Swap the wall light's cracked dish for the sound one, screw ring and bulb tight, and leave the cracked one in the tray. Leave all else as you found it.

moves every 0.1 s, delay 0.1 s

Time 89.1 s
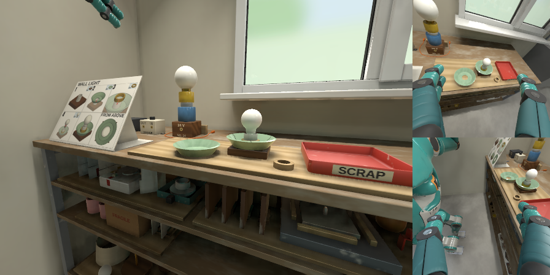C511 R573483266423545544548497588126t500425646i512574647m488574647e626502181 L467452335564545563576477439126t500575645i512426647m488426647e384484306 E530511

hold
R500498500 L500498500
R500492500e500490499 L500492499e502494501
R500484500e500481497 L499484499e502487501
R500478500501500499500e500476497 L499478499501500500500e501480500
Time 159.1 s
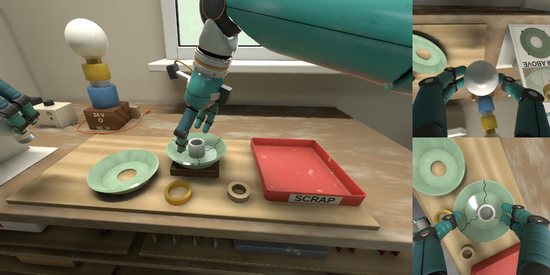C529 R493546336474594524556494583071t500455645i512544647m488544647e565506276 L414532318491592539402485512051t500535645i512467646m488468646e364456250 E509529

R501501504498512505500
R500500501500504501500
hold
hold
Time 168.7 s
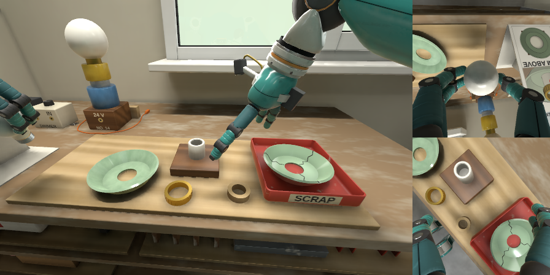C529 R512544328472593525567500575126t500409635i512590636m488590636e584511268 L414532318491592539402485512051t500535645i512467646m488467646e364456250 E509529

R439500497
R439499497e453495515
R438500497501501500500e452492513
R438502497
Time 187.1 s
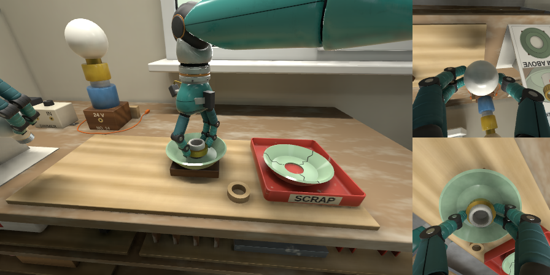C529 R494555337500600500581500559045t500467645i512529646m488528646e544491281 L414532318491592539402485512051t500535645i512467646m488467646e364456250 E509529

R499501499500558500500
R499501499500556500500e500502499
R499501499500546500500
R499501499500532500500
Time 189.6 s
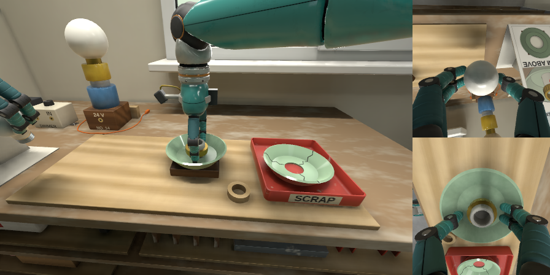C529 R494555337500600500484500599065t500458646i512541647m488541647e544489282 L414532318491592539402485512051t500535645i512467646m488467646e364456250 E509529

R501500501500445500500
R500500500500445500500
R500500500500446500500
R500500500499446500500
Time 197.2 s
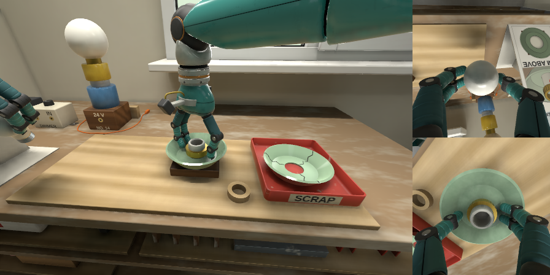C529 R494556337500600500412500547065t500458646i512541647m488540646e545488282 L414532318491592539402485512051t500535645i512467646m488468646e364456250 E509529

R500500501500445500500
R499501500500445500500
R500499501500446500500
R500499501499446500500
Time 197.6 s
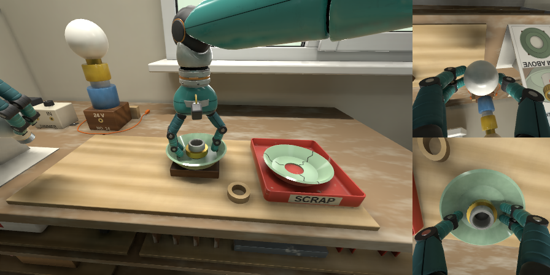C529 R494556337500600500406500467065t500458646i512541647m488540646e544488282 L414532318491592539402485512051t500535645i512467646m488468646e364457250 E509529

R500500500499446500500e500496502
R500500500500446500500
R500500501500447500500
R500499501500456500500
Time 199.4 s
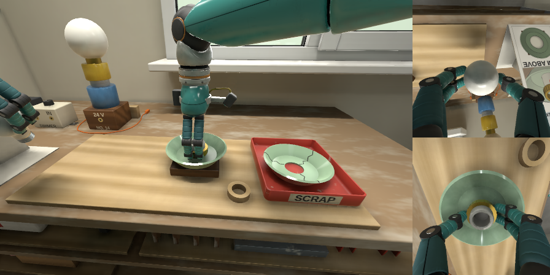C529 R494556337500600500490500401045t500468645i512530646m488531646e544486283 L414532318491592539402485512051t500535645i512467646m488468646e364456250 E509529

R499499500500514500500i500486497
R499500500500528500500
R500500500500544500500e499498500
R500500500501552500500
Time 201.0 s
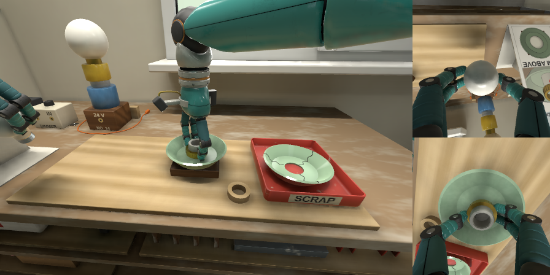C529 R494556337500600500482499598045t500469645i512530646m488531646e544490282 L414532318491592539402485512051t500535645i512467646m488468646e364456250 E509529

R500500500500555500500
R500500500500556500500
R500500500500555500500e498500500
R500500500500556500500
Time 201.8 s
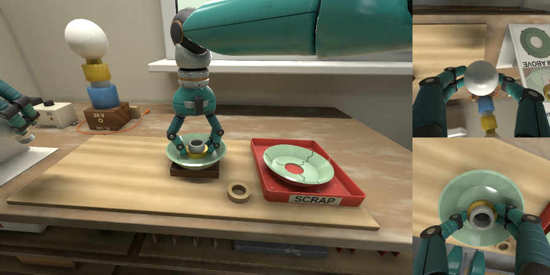C529 R494557337500600500600500506045t500469645i512530646m488531646e542493280 L414532318491592539402485512051t500535645i512467646m488468646e364457250 E509529

R500500500500539500500
R500500500500525500500
R500500499500511500500
R500500499500503500500
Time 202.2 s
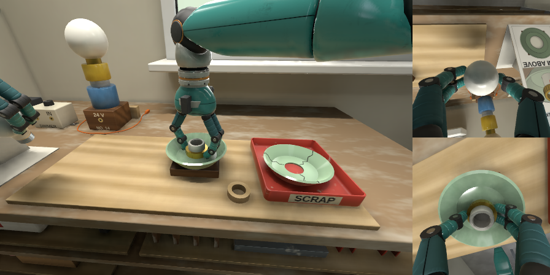C529 R494557338500600500590500457045t500469645i512530646m488531646e542493280 L414532318491592539402485512051t500535645i512467646m488468646e364456250 E509529

hold
hold
Rt500510498i500493499m500492499
R499499500t500501500i500499500m500499500
R499499500500498500500t500499500i500501500m500501500
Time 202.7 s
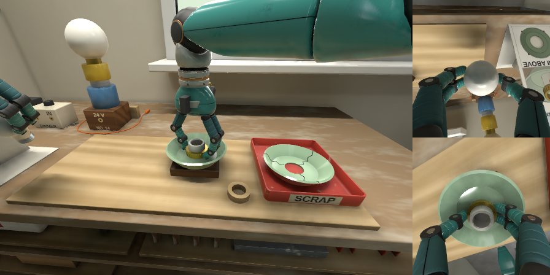C529 R494557337500600500590500456045t500468645i512531646m488531646e542493280 L414532318491592539402485512051t500535645i512467646m488468646e364456250 E509529

R500499499500494500500t500497500i500503500m500503500
R500499499500483500500t500496500i500504500m500504500
R500500500500472500500t500492500i500508500m500508500
R500500501500459500500t500492500i500508500
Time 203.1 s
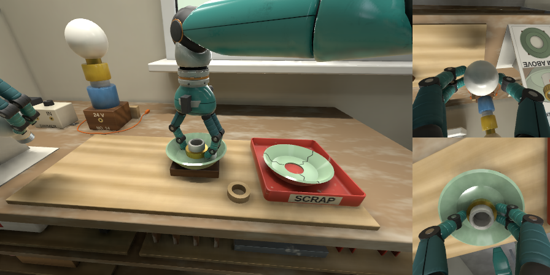C529 R494556337500600500596500474052t500465645i512534646m488535647e542493280 L414532318491592539402485512051t500535645i512467646m488468646e364456250 E509529

R500500500500450500500i500506500
R500500500500446500500e503494502
R501499500500446500500t500499500
R501499500499446500500
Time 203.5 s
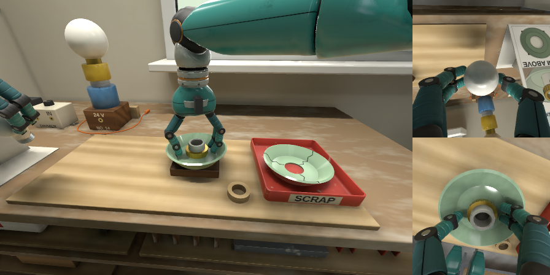C529 R494556337500600500588499547065t500458645i512541646m488540647e543491281 L414532318491592539402485512051t500535645i512467646m488468646e364456250 E509529

R500500499499445500500
R500500499500446500500
R500500500500446500500
R500500500499445500500
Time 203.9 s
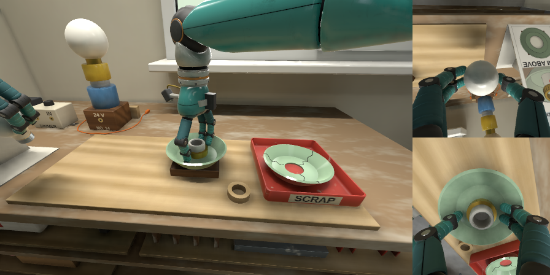C529 R494556337500600500525500597066t500458645i512541646m488540647e543490281 L414532318491592539402485512051t500535645i512467646m488468646e364456250 E509529

R501500500499445500500e502494502
R501500500500445500500
R501500501500446501500
R500500500499446500500
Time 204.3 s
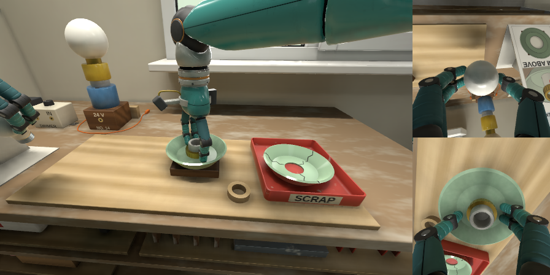C529 R494556337500600500445500584066t500458645i512541646m488541647e544489282 L414532318491592539402485512051t500535645i512467646m488468646e364456250 E509529

R500500500499445500500
R500500500500445500500
R501500501500446500500
R500500500500446500500e499495501
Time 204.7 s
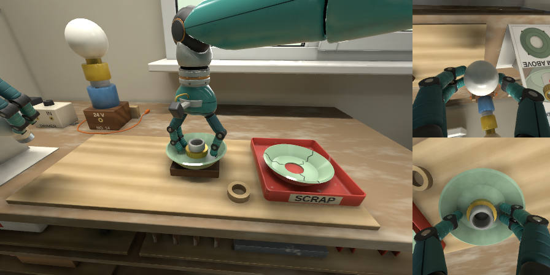C529 R494556337500600500401500516066t500458645i512541646m488541647e544488282 L414532318491592539402485512051t500535645i512467646m488468646e364456250 E509529

R499500500500445500500
R500499501500446500500
R500501500499445500500
R500500500499445500500
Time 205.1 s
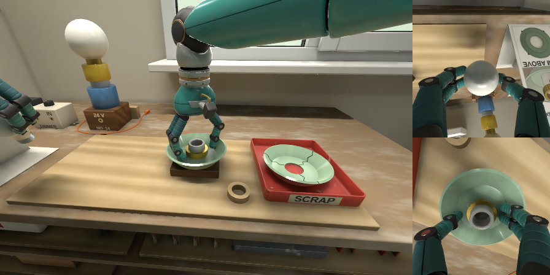C529 R494556337500600500421500438066t500458645i512541646m488541647e544487282 L414532318491592539402485512051t500535645i512467646m488468646e364457250 E509529

R499500500500447500500
R500500500500456500500
R500500500500467500500e501496502
R500500500500482500500
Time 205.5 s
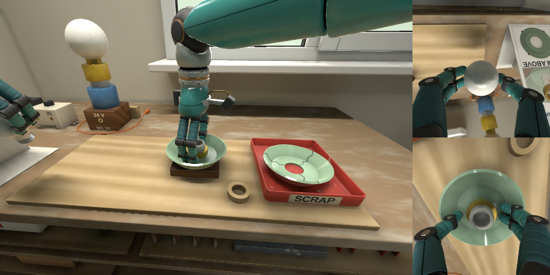C529 R494556337500600500482500402066t500458645i512541646m488541647e543486283 L414532318491592539402485512051t500535645i512467646m488468646e364456250 E509529

R500500500500494500500
hold
hold
Rt500504500i500496500m500496500
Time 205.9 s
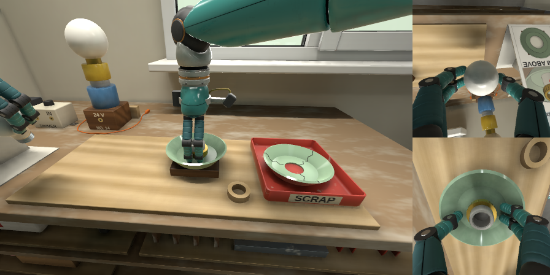C529 R494556337500600500493500400066t500458645i512541646m488540647e544486283 L414532318491592539402485512051t500535645i512467646m488468646e364456250 E509529

Rt500512500i500488500m500488500
Rt500512500i500488500m500488500
Rt500512500i500488500m500488500
Rt500501500i500499500m500499500
Rt500508498i500495499m500495499
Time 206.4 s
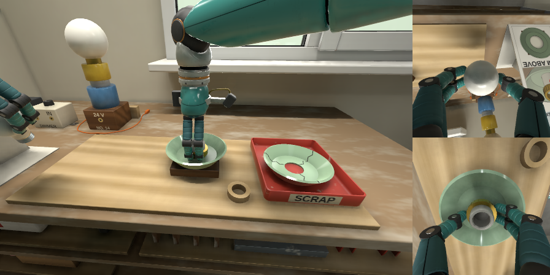C529 R494556337500600500492500400046t500467645i512531647m488531647e544486283 L414532318491592539402485512051t500535645i512467646m488468646e364456250 E509529

Rt500516495i500490497m500490497
Rt500520494i500487496m500487496
R500500500500501500500t500518495
R500500500500510500500t500520494i500484496m500484496
R501500500500521500500i500484497
R501500500500536500500
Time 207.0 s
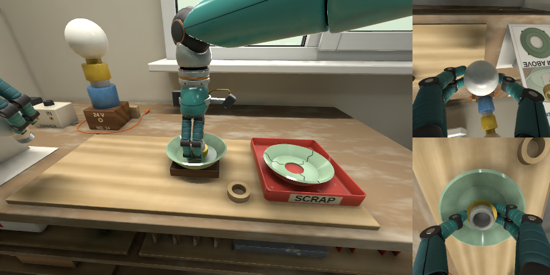C529 R494556338500600500477500403045t500468645i512531646m488530646e543486283 L414532318491592539402485512051t500535645i512467646m488468646e364456250 E509529

R501500500500549500500
R501501500500555500500
R500501500500555500500e500500500
R500501500500556500500
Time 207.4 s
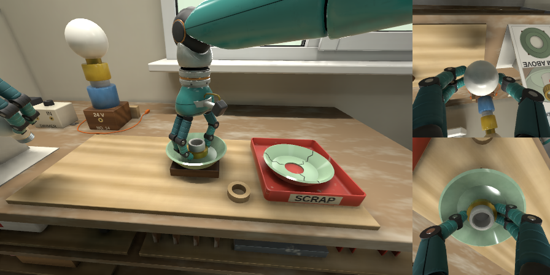C529 R494556337500600500414499448045t500468645i512531646m488530646e544487283 L414532318491592539402485512051t500535645i512467646m488468646e364456250 E509529

R500500500501556499500
R500500499500556499500
R500501500500556500500
R500501500501556500500
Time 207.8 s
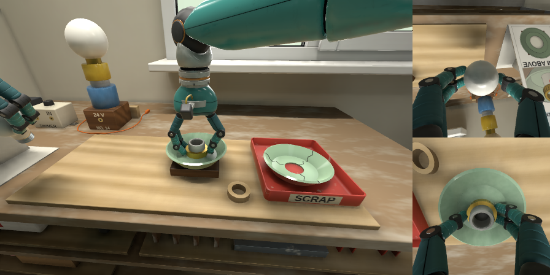C529 R494557337500600500405500530045t500468645i512531646m488530646e544488282 L414532318491592539402485512051t500535645i512467646m488468646e364456250 E509529

R500500500501557499500e501500500
R500500500500556500500
R500501500500555500500
R500501500500556500500
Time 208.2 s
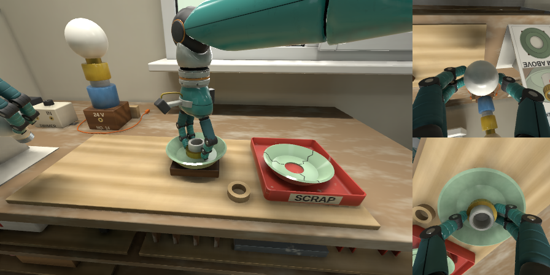C529 R494556337500600500460500592045t500468645i512531646m488530646e544489282 L414532318491592539402485512051t500535645i512467646m488468646e364456250 E509529

R500500500500556500500
R500500500500556500500e497500499
R500500500500556499500
R500500500500557499500
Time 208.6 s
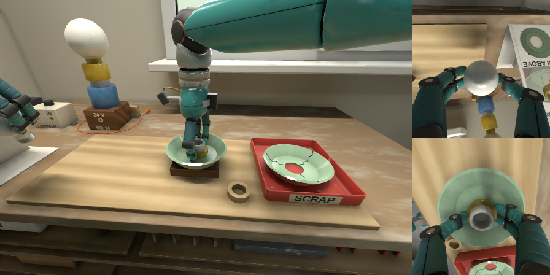C529 R494557337500600500543500590045t500468645i512531646m488530646e543490281 L414532318491592539402485512051t500535645i512467646m488468646e364456250 E509529

R500500500500556500500
R500500501500556500500
R500500501500556500500e500502500
R500500500501557500500
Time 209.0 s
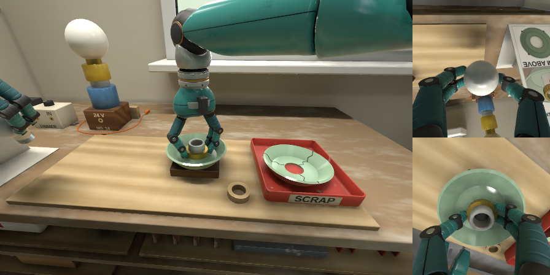C529 R494557337500600500596500527045t500468645i512531646m488530646e542492281 L414532317491592539402485512051t500535645i512467646m488468646e364456250 E509529

R500500501501554500500
R500500501500545500500
R500500500500533500500
R500500500500518500500
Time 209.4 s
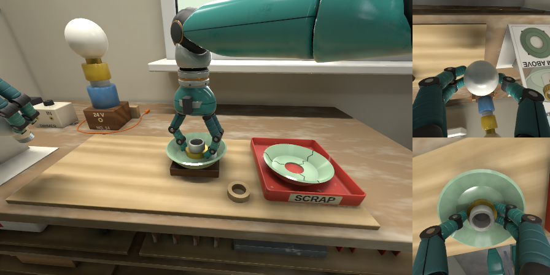C529 R494557337500600500592500461045t500468645i512531646m488530646e542493280 L414532318491592539402485512051t500535645i512467646m488468646e364456250 E509529

hold
hold
Rt500515497i500488498m500489498
R500499500t500505499i500496499m500496499
R500499500500498500500t500499500i500501500m500501500
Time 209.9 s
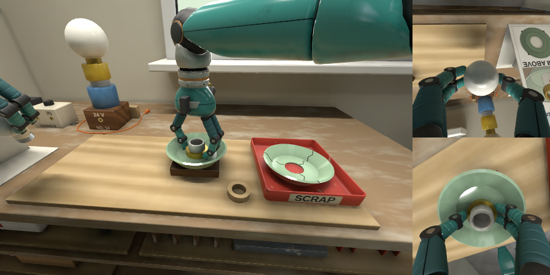C529 R494557337500600500590500456046t500468645i512531647m488530646e542493280 L414532318491592539402485512051t500535645i512467646m488468646e364456250 E509529

R500499500500494500500t500498500i500502500m500502500
R500499500500484500500t500497500i500503500m500503500
R500500500500472500500t500496500i500504500m500504500e501495501
R500500500500459500500t500492500i500508500m500509500
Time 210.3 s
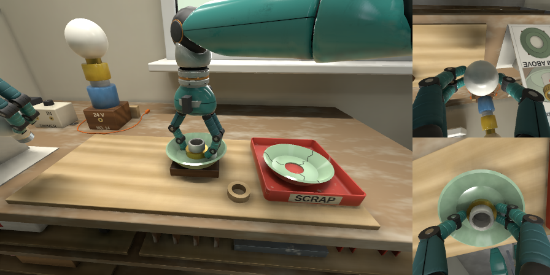C529 R494557337500600500598500480052t500465645i512534647m488534646e542492281 L414532318491592539402485512051t500535645i512467646m488468646e364456250 E509529

R500500500500450500500
R500501500499446500500
R500500500499445500500m500502500
R500499500500445500500
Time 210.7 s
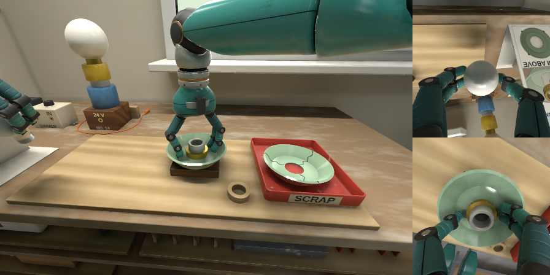C529 R494557337500600500583500556065t500458645i512541647m488541646e542491281 L414532318491592539402485512051t500535645i512467646m488468646e364456250 E509529

R501500500500445500500e505495502
R501500499500445500500
R501500499499445500500
R500500500499444500500
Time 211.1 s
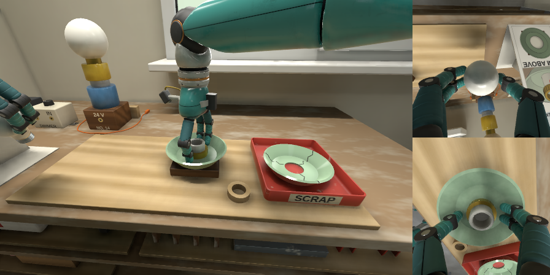C529 R494557337500600500514500599066t500458645i512541647m488541646e543490282 L414532318491592539402485512051t500535645i512467646m488468646e364456250 E509529

R500500500499444500500
R500500500500445501500
R501500500500445501500e503495501
R501500500500445500500
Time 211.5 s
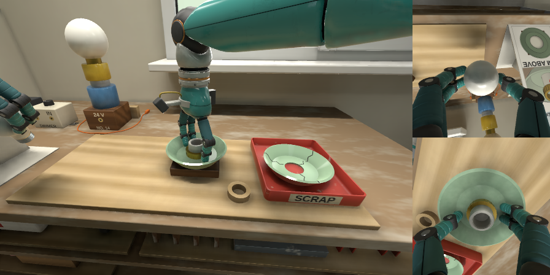C529 R494557337500600500435500576066t500458645i512541647m488541646e544489282 L414532318491592539402485512051t500535645i512467646m488468646e364456250 E509529

R500499501500444500500
R500501500499445500500
R500500501500445500500
R500500500500445500500
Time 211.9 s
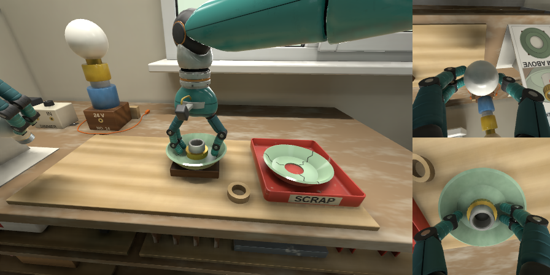C529 R494557337500600500400500502066t500458645i512541647m488541646e544488282 L414532318491592539402485512051t500535645i512467646m488468646e364457250 E509529

R500500500500444500500
R500500501500445500500e500495502
R500500501500445500500
R500499500500445500500
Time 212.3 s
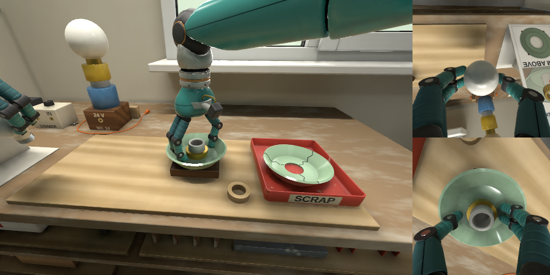C529 R494557338500600500431500427066t500458645i512541647m488541646e544487283 L414532318491592539402485512051t500535645i512467646m488468646e364456250 E509529

R499499500500446500500
R500500500500455500500
R500501500500467500500
R500501500500482500500
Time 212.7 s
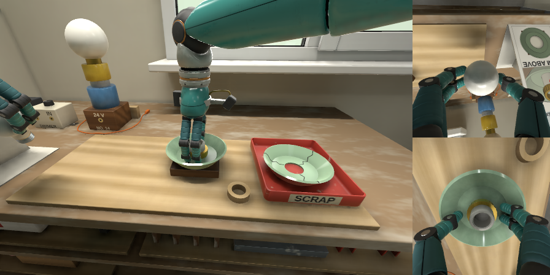C529 R494557338500600500492500400066t500458645i512541647m488541646e544487283 L414532318491592539402485512051t500535645i512467646m488468646e364456250 E509529

hold
hold
hold
Rt500509500i500492500m500492500
Rt500512500i500488500m500488500
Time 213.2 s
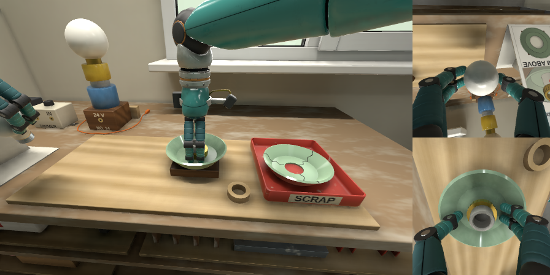C529 R494557338500600500497500400064t500459645i512540647m488540646e544487283 L414532318491592539402485512051t500535645i512467646m488468646e364456250 E509529

Rt500512500i500488500m500488500
Rt500511500i500488500m500489500
Rt500504499i500498499m500498499
Rt500512497i500493498m500492498
R500500500t500519494i500488496m500487496
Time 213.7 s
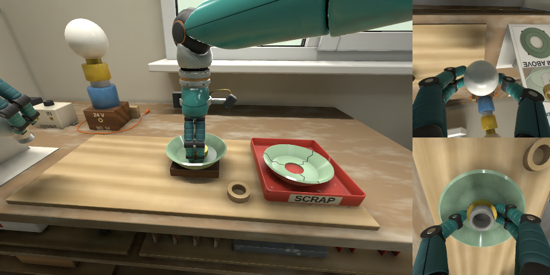C529 R494557338500600500497500400046t500468645i512531647m488532646e544487283 L414532318491592539402485512051t500535645i512467646m488468646e364456250 E509529

Ri500487497m500486497
R500499499500505500500t500521494i500485496m500484496
R499500499500514499500
R499500499499527499500
R500500499500541500500i500485497e500499500
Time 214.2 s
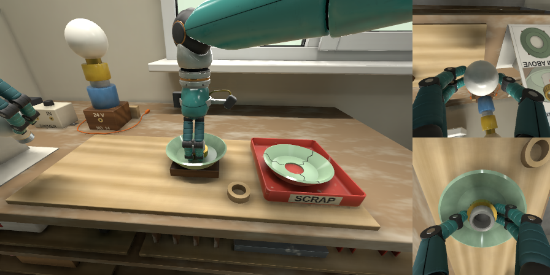C529 R494557337501600500482500402045t500469645i512530646m488531646e543487282 L414532318491592539402485512051t500535645i512467646m488468646e364456250 E509529

R500501499500550500500
R500501499500553500500
R500501499500553500500
R500501500500553500500
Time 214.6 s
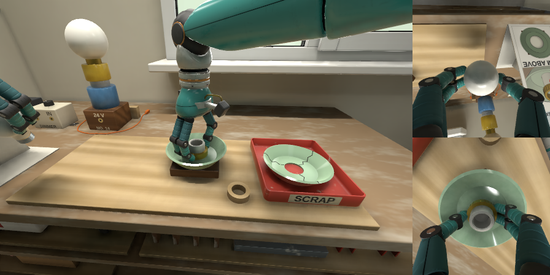C529 R494557337500600500420500440045t500468645i512530646m488531646e543488282 L414532318491592539402485512051t500535645i512467646m488468646e363456250 E509529

R500501500501552500500e502500501
R500501500501552500500
R500501500500553500500
R500501500500553499500
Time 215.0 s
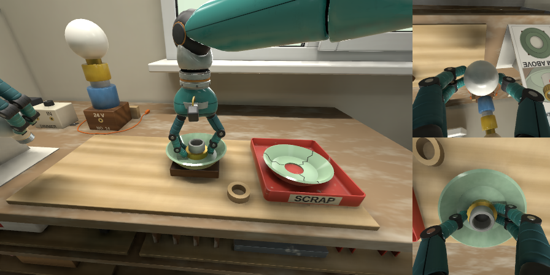C529 R494557337499600500401499515045t500469645i512530646m488531646e544488282 L414532318491592539402485512051t500535645i512467646m488468646e363456250 E509529

R500501500500552499500
R500501500500552500500
R500501500500553499500e500500500
R500501500500553499500
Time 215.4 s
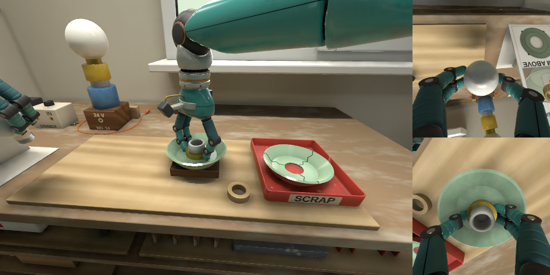C529 R494557337499600500442499581045t500469645i512530646m488531646e544489282 L414532318491592539402485512051t500535645i512467646m488468646e364456250 E509529

R501501500500553499500
R501501500500553500500
R501501500500552500500
R501501500500553500500
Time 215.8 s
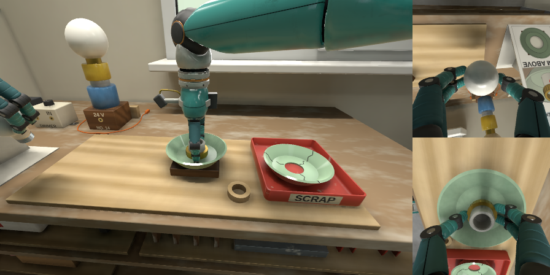C529 R494557337499600501518499598045t500469645i512530646m488531646e544491282 L414532318491592539402485512051t500535645i512467646m488468646e364456250 E509529

R500501500499553499500e496500499
R500502500499553499500
R501502500500550500500
R501503499500546500500
